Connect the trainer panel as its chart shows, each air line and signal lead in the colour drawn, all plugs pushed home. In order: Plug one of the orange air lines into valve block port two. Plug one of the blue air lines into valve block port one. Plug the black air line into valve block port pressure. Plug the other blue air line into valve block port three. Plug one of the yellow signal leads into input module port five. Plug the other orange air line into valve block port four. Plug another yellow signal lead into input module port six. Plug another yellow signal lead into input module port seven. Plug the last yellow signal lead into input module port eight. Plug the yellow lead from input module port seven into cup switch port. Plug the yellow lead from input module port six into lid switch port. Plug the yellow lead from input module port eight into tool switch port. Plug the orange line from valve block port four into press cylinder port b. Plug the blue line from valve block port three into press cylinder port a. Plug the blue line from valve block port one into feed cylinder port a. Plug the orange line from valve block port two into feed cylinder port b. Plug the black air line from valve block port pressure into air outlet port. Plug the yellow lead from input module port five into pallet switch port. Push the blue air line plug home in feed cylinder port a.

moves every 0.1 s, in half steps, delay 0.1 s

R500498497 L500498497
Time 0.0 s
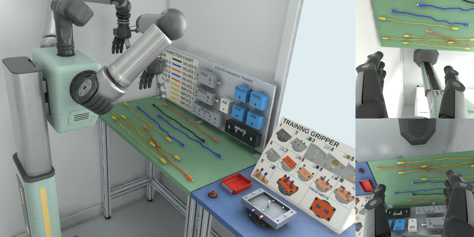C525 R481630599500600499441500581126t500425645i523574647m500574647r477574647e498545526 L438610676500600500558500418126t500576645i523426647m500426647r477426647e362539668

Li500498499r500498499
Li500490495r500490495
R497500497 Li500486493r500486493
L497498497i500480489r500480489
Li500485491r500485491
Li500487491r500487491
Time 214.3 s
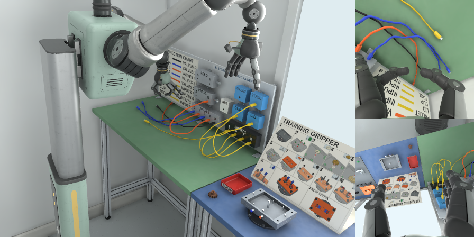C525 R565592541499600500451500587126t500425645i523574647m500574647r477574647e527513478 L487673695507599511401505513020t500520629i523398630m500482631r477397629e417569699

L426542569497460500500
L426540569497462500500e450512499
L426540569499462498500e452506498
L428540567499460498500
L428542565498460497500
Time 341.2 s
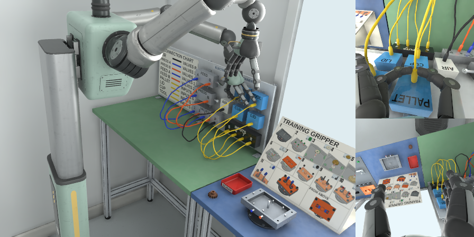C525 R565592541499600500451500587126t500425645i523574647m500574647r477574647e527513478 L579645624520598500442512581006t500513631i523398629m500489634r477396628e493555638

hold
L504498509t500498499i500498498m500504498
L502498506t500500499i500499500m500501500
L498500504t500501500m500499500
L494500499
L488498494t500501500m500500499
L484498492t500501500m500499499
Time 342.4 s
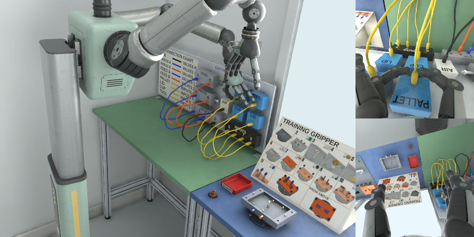C525 R565592541499600500451500587126t500425645i523574647m500574647r477574647e527513478 L578645623520598500442512581018t500519630i523397629m500483632r477396628e492554640

Lt500494499m500506499
Li500499499m500506499
Lt500496500m500506500
Lt500497500m500505500
Lt500497500m500505500
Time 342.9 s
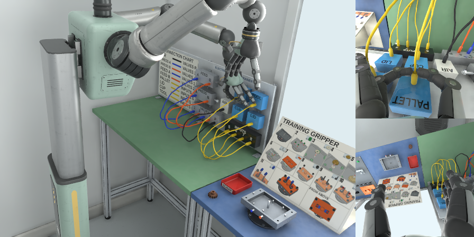C525 R565592541499600500451500587126t500425645i523574647m500574647r477574647e527513478 L578646623520598500442512581005t500513629i523399631m500490631r477397629e492554640

Lt500499498m500504497r500501501
Lt500492495i500501501m500514491r500505504
Lt500487491i500504503m500521485r500506505
Lt500486490i500507505m500523483r500506505
Lt500486491i500507505m500523483r500506505
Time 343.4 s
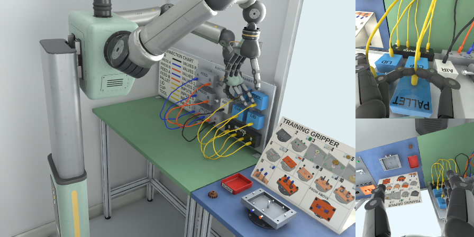C525 R565592541499600500451500587126t500425645i523574647m500574647r477574647e527513478 L578646623520598500442512581000t500509627i523404634m500496628r477401633e492554640

Lt500486491i500507505m500521484r500506505
Li500507504m500520485r500506505
Li500507504
Li500507504m500521484r500507505
Lt500486491i500507504r500508506
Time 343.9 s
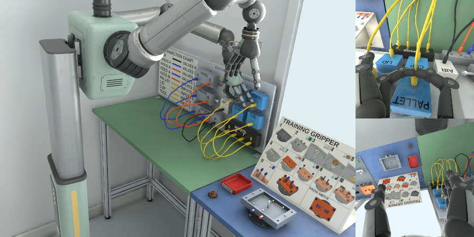C525 R565592541499600500451500587126t500425645i523574647m500574647r477574647e527513478 L578646623521598499442513581000t500509627i523414641m500497628r477403634e492554641

Li500507504
Li500506503
hold
Li500493496r500494495
Li500484491r500490491
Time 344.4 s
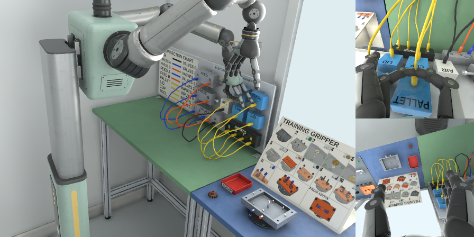C525 R565592541499600500451500587126t500425645i523574647m500574647r477574647e527513478 L578645623521598499442513581000t500509627i523420644m500497629r477404635e492554641

Li500484491r500489489
Li500485489
Li500491492r500497497
Lr500499499
Li500494495r500498498
hold
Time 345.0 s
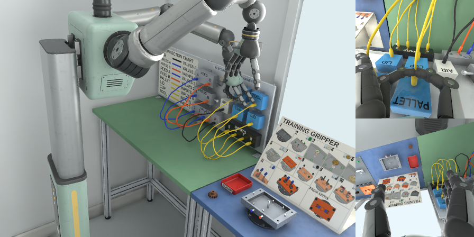C525 R565592541499600500451500587126t500425645i523574647m500574647r477574647e527513478 L578646623520598500442512581000t500508627i523403634m500497629r477397629e492554640

hold
Li500496496
hold
hold
L503498508i500497497
L505498511
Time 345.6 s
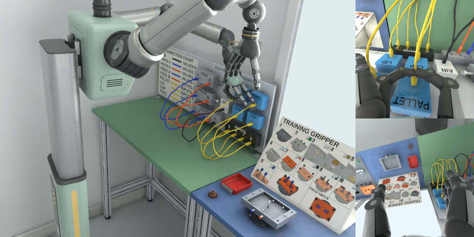C525 R565592541499600500451500587126t500425645i523574647m500574647r477574647e527513478 L578646623520598500442512581000t500509627i523398630m500497629r477397629e492554640

L508498514
L512498516
L512496516
hold
L509496516
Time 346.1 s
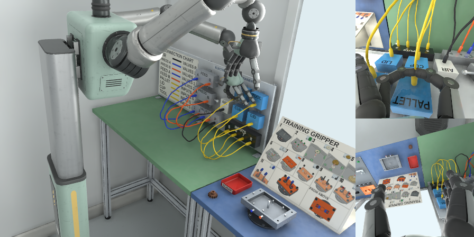C525 R565591541499600500451500587126t500425645i523574647m500574647r477574647e527513478 L578646623520598500442512581000t500509627i523397629m500497629r477397629e493555639

L507498517
L509500516
hold
hold
L511496515
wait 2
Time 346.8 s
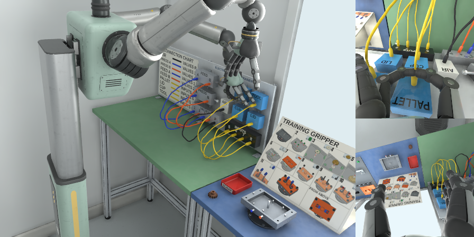C525 R565591541499600500451500587126t500425645i523574647m500574647r477574647e527513478 L578646623520598500442512581000t500509627i523397628m500497628r477397629e493555639

L509496513t500504502i500500499m500492503r500500499
L507496510t500508502m500486502
L502494506t500513503m500480502r500499499
L498490501t500517502i500498499m500476502r500496497
L485476493t500515500
L477454492t500509500i500497497m500494500r500499498
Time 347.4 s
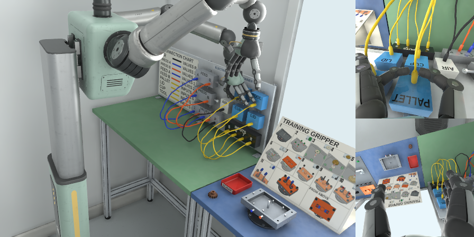C525 R566592542499600500451500587126t500425645i523574647m500574647r477574647e527514478 L579645624520598500442512581028t500522630i523399631m500476631r477398630e492553640

L465442486503500498500m500501500
L454442481506498495500t500501500i500499499e480452520
L442452478510498493500t500499500e475450523
L429462480512498493500t500499500r500501501
L419472497514498492500
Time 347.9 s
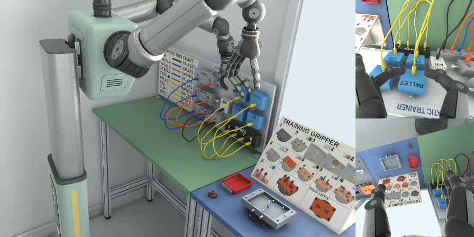C525 R565592541499600500451500587126t500425645i523574647m500574647r477574647e527514478 L568631619525597506442510581035t500528629i523397629m500475631r477398629e485539648

L412478515514498492500
L410478526516498491500r500500501
L414472528516498491500
L425456523514498492500r500499499e458444513
L439444518512498493500e458428493
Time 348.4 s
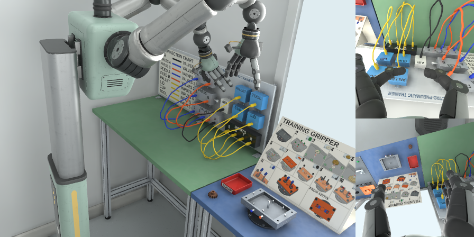C525 R565592541499600500451500587126t500425645i523574647m500574647r477574647e527514478 L545624624533592520441504580035t500527629i523397629m500475631r477398629e472528658

L457452512511498495500e469446491
L474466509508500497500r500498498
L488482507r500498498
hold
hold
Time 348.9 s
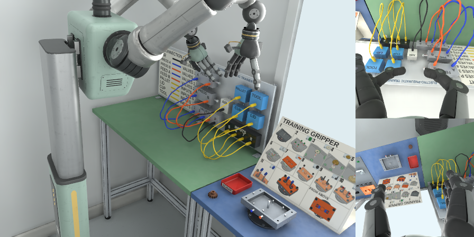C525 R565592541499600500451500587126t500425645i523574647m500574647r477574647e527513478 L537614626537589527441501580035t500527629i523397629m500475631r477402633e467520658

Lr500498498
L496500501t500498500m500502500r500495496
L491508509498500501500t500495500m500505500
L489520523497500502500
L486536542492500503500t500496500m500505500
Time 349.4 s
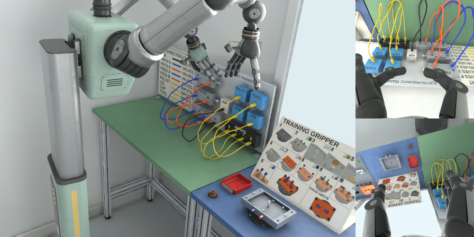C525 R565592541499600500451500587126t500425645i523574647m500574647r477574647e527513478 L537616628536590526440501580030t500525629i523397629m500477631r477400631e466521660

L482548560488502504500t500497500m500504500
L477550571486502505500t500497500
L475542578486502505500t500501499m500501500e453536564
L474528583486502508500t500498498i500502502m500505498r500500499e443532561
L475514588486502508500t500500499i500500501m500500501r500499499e435528557
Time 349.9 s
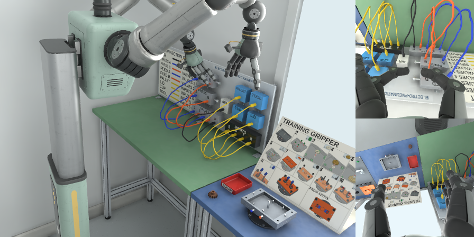C525 R565592542499600500451500587126t500425645i523574647m500574647r477574647e527513478 L532628646531594515441506581022t500522629i523397629m500482630r477399630e454531678

L474510590486502505500t500499500m500502500e435526550
L474508593486502505500t500499501m500498501e439524542
L474506596485502506500r500496497
L477506594486502505500t500499500i500499499
L485510585489500505500r500498498e475534523
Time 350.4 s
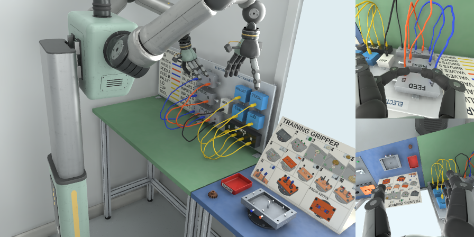C525 R565592541499600500451500587126t500425645i523574647m500574647r477574647e527514478 L526631672526597502442514581020t500521629i523399630m500483631r477398630e437538690

L493512572492500506500e493534515
L508518551495500504500e515524504
L521520532497500502500
L521516515
L514510505
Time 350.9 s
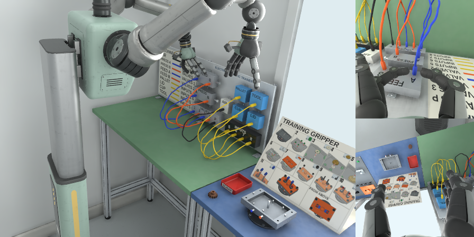C525 R565592542499600500451500587126t500425645i523574647m500574647r477574647e527513478 L527636687522597495442517580020t500520629i523399630m500482631r477397629e439544691

L506504501
hold
hold
hold
hold
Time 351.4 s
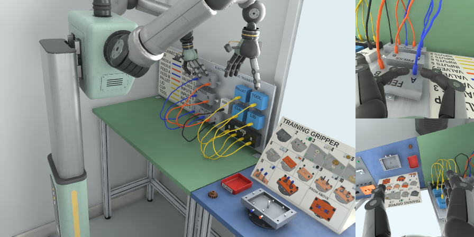C525 R565592541499600500451500587126t500425645i523574647m500574647r477574647e527513478 L529637688522597495442517580020t500520629i523399630m500482631r477397629e440545691

hold
hold
L500498497
hold
hold
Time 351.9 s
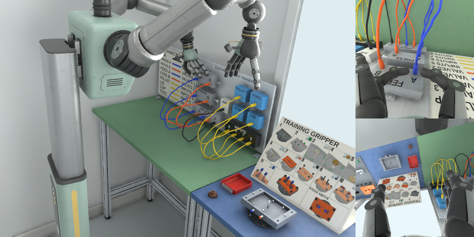C525 R565592541499600500451500587126t500425645i523574647m500574647r477574647e527513478 L529637688522597495442517580020t500520629i523399630m500482631r477397629e441545691

hold
L497508500
L500520500
L503526500
L504528502
L502524503
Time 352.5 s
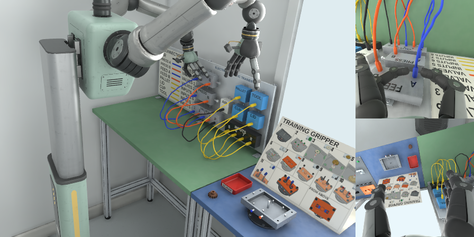C525 R565592541499600500451500587126t500425645i523574647m500574647r477574647e527513478 L530642688522597495442517580020t500520629i523399630m500482631r477397629e443547691

L500520500
L500510500
L499502498
hold
hold
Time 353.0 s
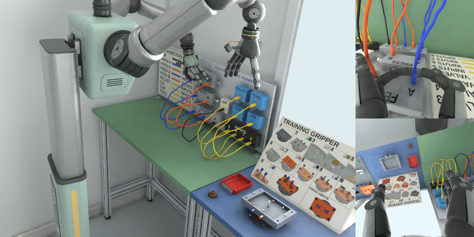C525 R565592541499600500451500587126t500425645i523574647m500574647r477574647e527513478 L531646688522597495442517580020t500520629i523399630m500482631r477397629e443549691

Lt500498500m500502500
Lt500495500m500505500
Lt500495500m500505500
Lt500496500m500505500
Lt500496500m500505500
Lm500505500
Lt500496500m500505500
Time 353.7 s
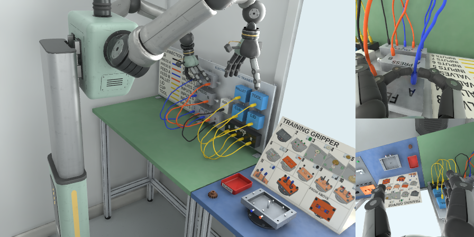C525 R565592541499600500451500587126t500425645i523574647m500574647r477574647e527513478 L531646688522597495442517580008t500515629i523399630m500489631r477397629e443549691

Lt500496500m500500499
Lt500496499
Lt500496497i500500499m500509495r500502502
Lt500491493i500503502m500518489r500506505
Lt500487490i500505504m500525483
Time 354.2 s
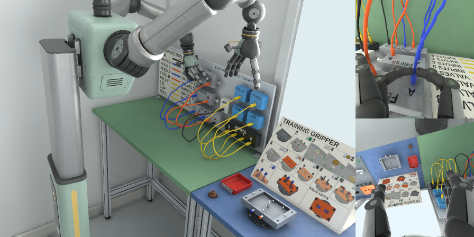C525 R565592541499600500451500587126t500425645i523574647m500574647r477574647e527513478 L531646688522597495442517580002t500511629i523402633m500491630r477399631e443549691

Li500506504r500506505
Lt500487491i500504503r500506505
Lt500490494i500503502m500518489r500506505
Lt500493496i500502501m500513493r500507505
Lt500492495m500515491r500506504
